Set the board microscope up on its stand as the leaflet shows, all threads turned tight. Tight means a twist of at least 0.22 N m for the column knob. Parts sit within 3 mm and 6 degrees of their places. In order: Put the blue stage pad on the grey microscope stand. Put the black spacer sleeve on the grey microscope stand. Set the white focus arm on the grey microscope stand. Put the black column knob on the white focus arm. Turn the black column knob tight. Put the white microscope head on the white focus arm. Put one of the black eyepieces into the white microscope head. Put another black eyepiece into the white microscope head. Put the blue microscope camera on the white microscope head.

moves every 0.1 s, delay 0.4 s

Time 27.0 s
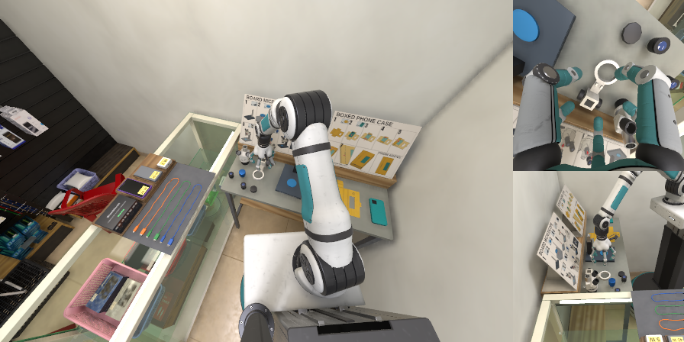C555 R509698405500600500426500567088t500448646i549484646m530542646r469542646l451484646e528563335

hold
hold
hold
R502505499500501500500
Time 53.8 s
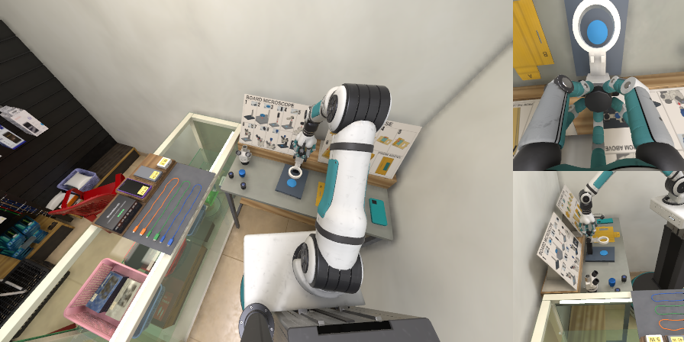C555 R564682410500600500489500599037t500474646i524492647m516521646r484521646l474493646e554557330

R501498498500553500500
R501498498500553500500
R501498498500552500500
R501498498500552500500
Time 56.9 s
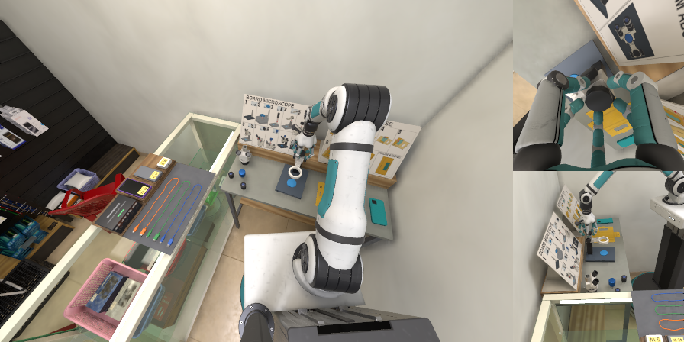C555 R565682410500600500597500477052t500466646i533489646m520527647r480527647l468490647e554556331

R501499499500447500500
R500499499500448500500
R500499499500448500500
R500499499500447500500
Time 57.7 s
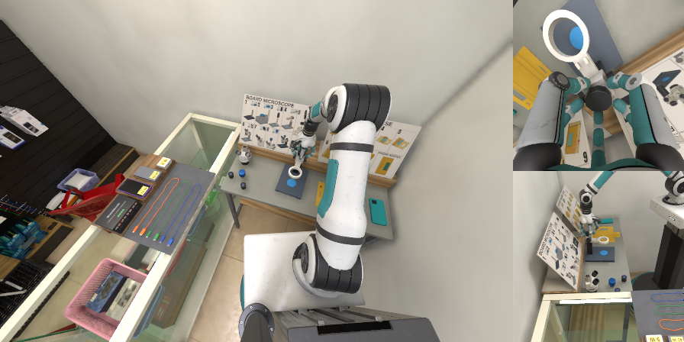C555 R564682410500600500522500598051t500467647i532490647m520528647r480527647l468490647e554556331

R500499499500447500500
R500498499500448500500
R501499499500448499500
R501499499500447499500
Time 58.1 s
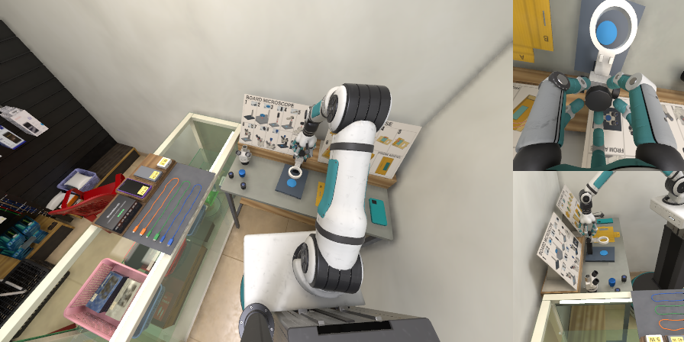C555 R565682410500600500446500584051t500467647i532490647m520528647r480527647l468490647e554557331

R500499498500447500500
R500499498500448501500
R501499499500448500500
R501499499501447500500
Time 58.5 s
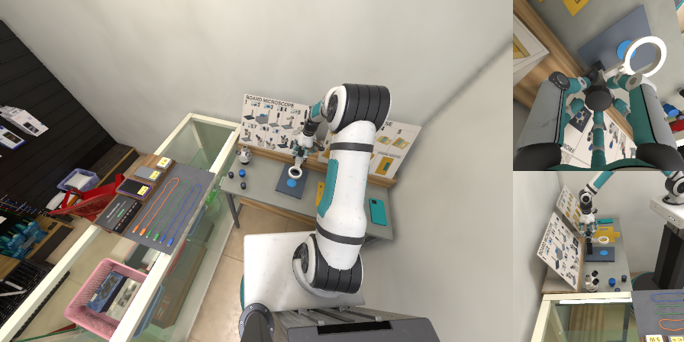C555 R565682411500600500402500520051t500467647i532490647m520528647r480527647l468490647e554557331

R500499499500453500500
R501499499500464500500
R500499499500477500500
hold
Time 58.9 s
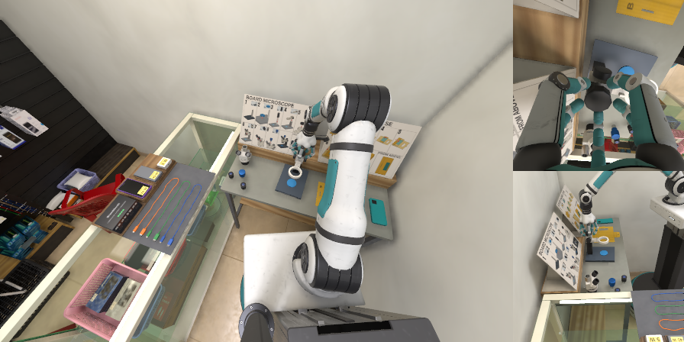C555 R565682410500600500417500445051t500467647i532490647m520528647r480527647l468490647e554557331

R501499499500498500500
hold
Ri499500500m499499500l501500500
Rt500504500i495501500m497496500r503497500l504501500
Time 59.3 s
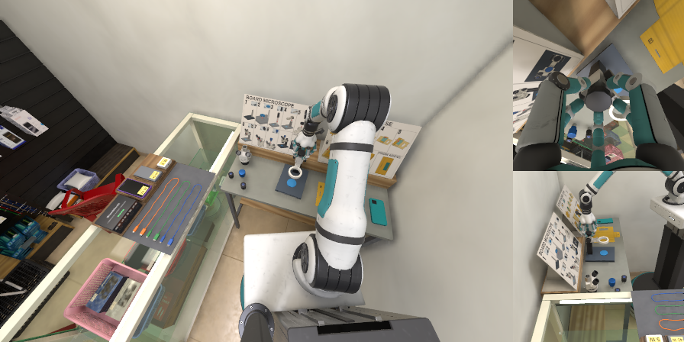C555 R564682410500600500460500409051t500467647i532490647m520528647r480527647l468490647e554557331

Rt500505500i494502500m497495500r503496500l505502500
Rt500505500i494502500m497495500r503495500l505502500
Rt500505500i494502500m497495500r503495500l506502500
R500499499501508500500t500505500i494502500m496495500r500499500l506502500
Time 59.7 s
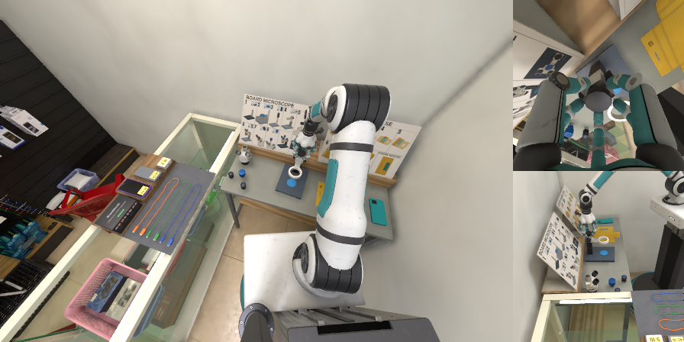C555 R565682410500600500460500408050t500467647i532490647m519527647r480527647l468490647e554557331

R500499499501519500500t500502500i497501499m498497499r502497499l503501499
R500500499500533500500t500509495i485505492m491488492r509487492l514504492
R500500499500545501500t500517491i475508485m484479485r515478486l524507486
R500499499500551500500t500522488i470510481m481475481r518474482l530509482
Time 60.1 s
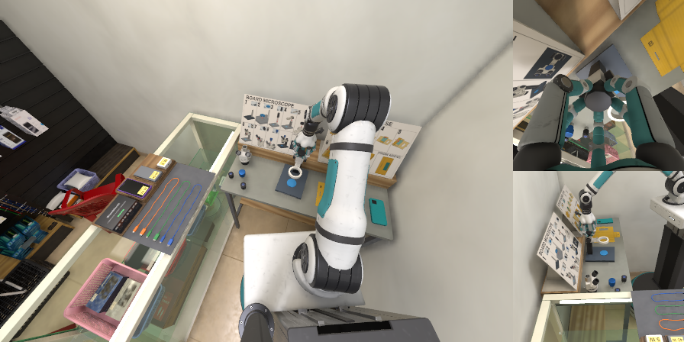C555 R565682410500600500459500409041t500472647i526491648m517522648r483524648l473491647e554557331

R501499499500552500500m482476482r517475483l528509483
R500498499500552500500
R501498499500553500500t500520489i471508482l528510483
R501498499500553500500m483477483
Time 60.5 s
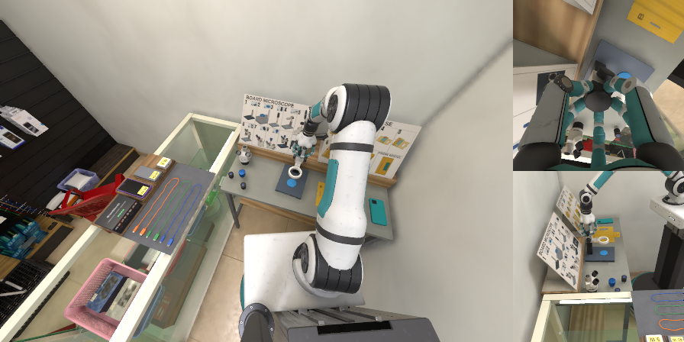C555 R564683410500600500417500444037t500473646i525492647m515521646r484522646l474492646e554557331

R501498499500553500500
R501498499500552500500
R501498499501552500500
R501498499501553500500
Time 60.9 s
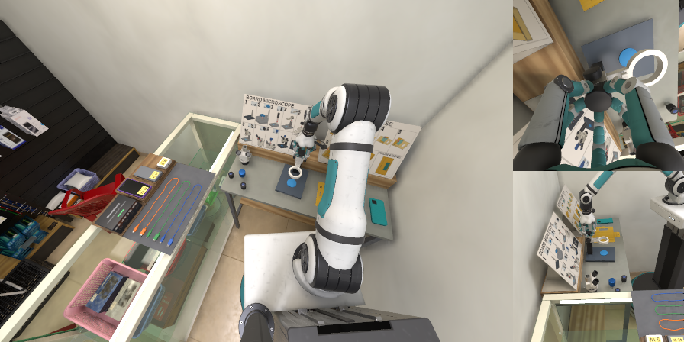C555 R564683410500600500402500519037t500473646i525493646m515521646r485522646l475492646e554557331

R501498499500553501500
R501498499500553501500
R501498499500553500500
R501498499500552500500r515475484
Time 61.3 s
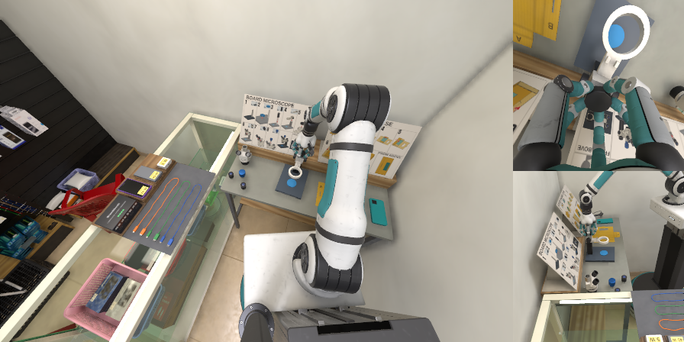C555 R564683410500600500444500583037t500474646i525493646m515521646r485522646l475492646e554557331

R501498499500552500500
R501498498500553500500
R501498498500553500500
R501498498500553500500
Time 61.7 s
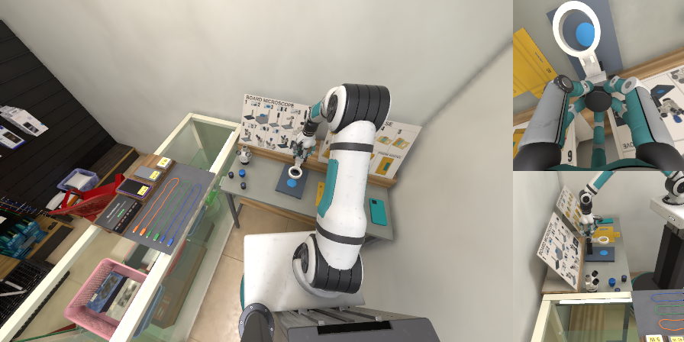C555 R564683410500600500520500598037t500474646i525492646m515521646r485522646l475492646e554557331

R501498498500553500500
R501498498500552500500
R501498498500552500500
R500498498500553500500
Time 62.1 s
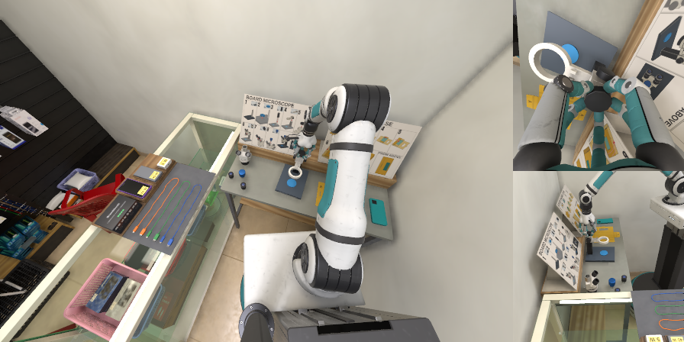C555 R565683410500600500584500555037t500474646i525493646m515521646r485522646l475492646e554557331

R500498498500553500500
R500498498500553500500i471507482r514474484l527511483
R500498498500553500500
R500498498500549500500
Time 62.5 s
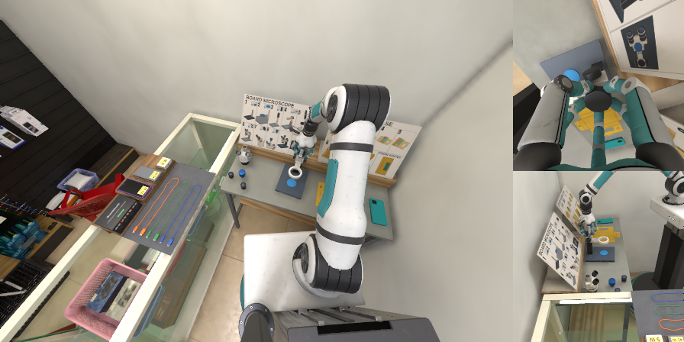C555 R565683410500600500598500479037t500473646i525493646m515521646r485522646l475492646e554557331

R500498498500540500500
R500498499500529500500
R500498499500515500500
R500498499500505500500
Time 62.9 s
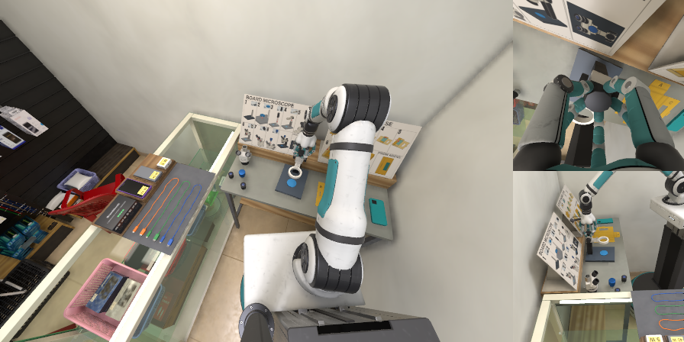C555 R565683410500600500554500416037t500473646i525492646m515521646r485522646l475492646e554557331

hold
hold
hold
hold
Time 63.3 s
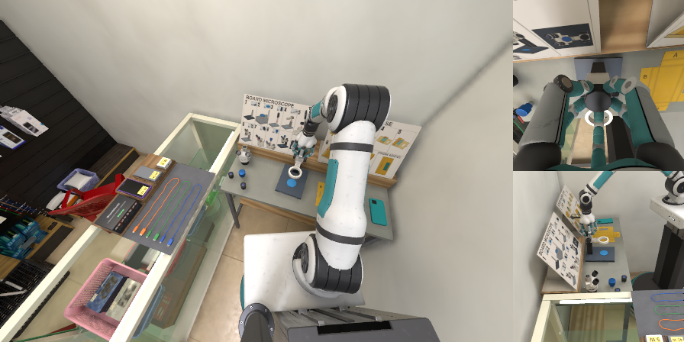C555 R565683410500600500521500402037t500473646i525492646m515521646r485522646l475492646e554557331

R499498499
R499497499
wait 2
Rt500514494i480505490m488484490r509482491l519508490
Rt500503498i495501498m497496498r502496498l505502498
Rt500499500i501500500m500501500r500501500l499500500
R499498499500498500500
R499498499500488500500t500499500m500500499r500500499
R500498498501475500500i500499499m500500499r499500499l499500499
R500498499501462500500t500496499i502498499m502502499r498502499l496499499
R500499499500453500500t500495500i504497499m503504499r497503500l495498500
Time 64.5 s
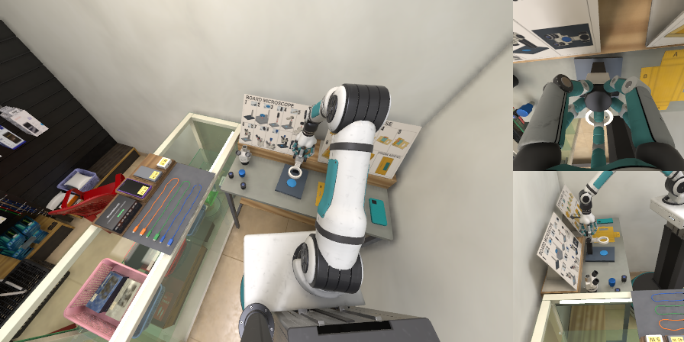C555 R564683410500600500521500402039t500472646i526492647m516522647r484523647l474491647e554557331

R500500499500448500500i504497499m504504499
R501500499500447500500t500498501i503498500m503503500l498499501
R501499499500448500500m501501500
R501499499500448500500i500500501m500500501
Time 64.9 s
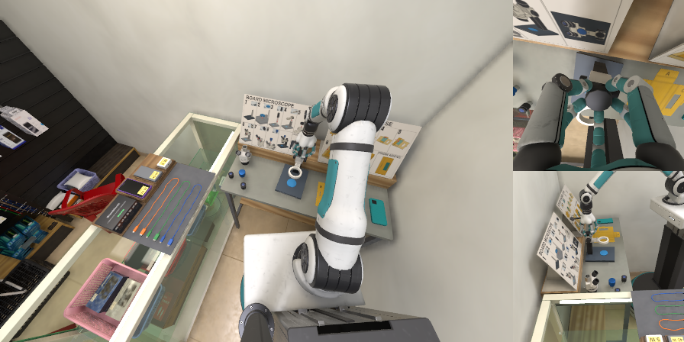C555 R564682410500600500553500415043t500470646i529492647m517524647r483524646l472491646e554556330

R501499499500447500500
R501499499500447500500
R500499499500448500500
R500499498500448500500
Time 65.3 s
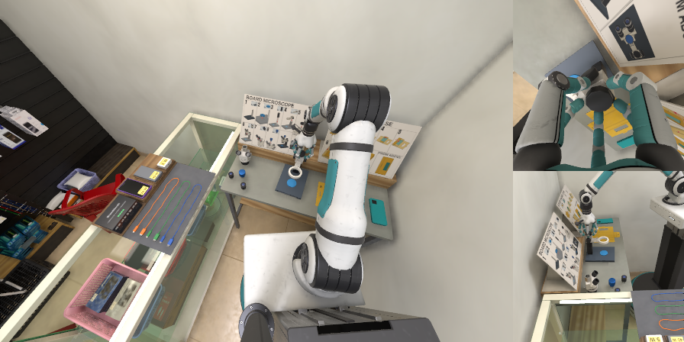C555 R564682410500600500597500477051t500466647i532489646m520528646r481527646l468489647e554557331

R500499498500447500500
R501499499500447500500
R501499499500448500500
R501499499500448500500
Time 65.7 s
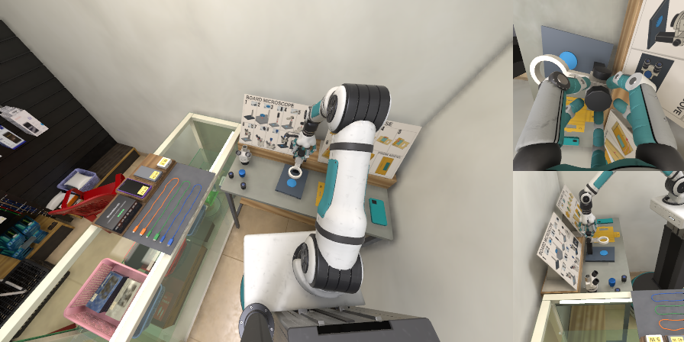C555 R564682410500600500579500561051t500466647i532489647m520527647r481527646l468489647e554556331

R500499499500447500500
R500499499500447500500
R500499499500448500500
R501499499500448500500
